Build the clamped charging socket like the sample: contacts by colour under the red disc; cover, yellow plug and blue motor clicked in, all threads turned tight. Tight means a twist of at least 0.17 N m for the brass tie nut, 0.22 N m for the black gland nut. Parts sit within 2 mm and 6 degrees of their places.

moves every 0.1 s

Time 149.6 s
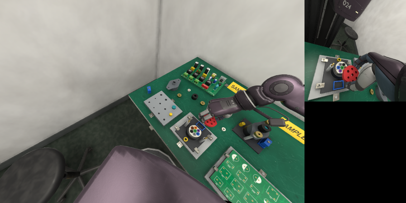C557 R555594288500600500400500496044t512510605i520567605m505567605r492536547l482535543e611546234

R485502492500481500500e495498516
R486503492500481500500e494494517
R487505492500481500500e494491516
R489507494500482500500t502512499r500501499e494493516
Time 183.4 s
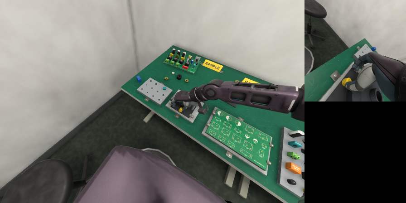C557 R533615316501600499412502547039t513510605i519562605m505562605r492534554l482533550e595541266

R499505500t501511500r500500502
R499499500t501512500
R499494501t500513499
R498490501t500513499
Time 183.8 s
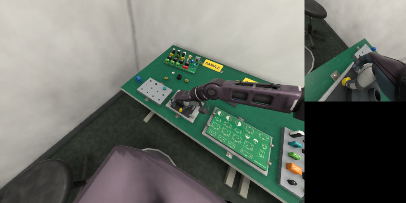C557 R533614316501600498412502547035t514514605i519562605m505562605r492534556l482533550e595540264

R498491500
Rt499500500
Rt499495500
Rt499493500
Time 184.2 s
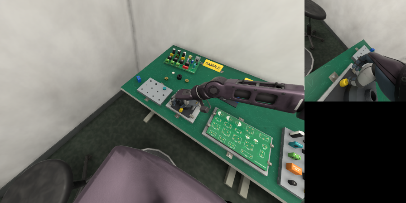C557 R533612315500600499412501547028t513522604i519562605m505562605r492534556l482533550e595540264

hold
R498493500
R499485500
R499475500
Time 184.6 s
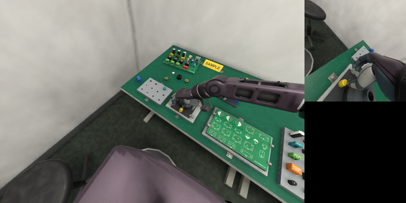C557 R533609316500600499412501547032t512517604i519562605m505562605r492534556l482533550e596538263

R499469499
R498471499
R499477500
R499486500
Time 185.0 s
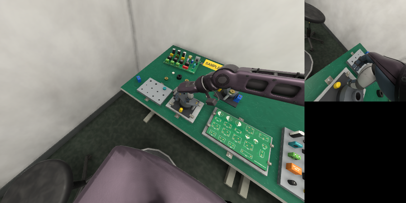C557 R533598315500600499412501547032t512517604i519562605m505562605r492534556l482533550e596533261

hold
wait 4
R498500500
hold
hold
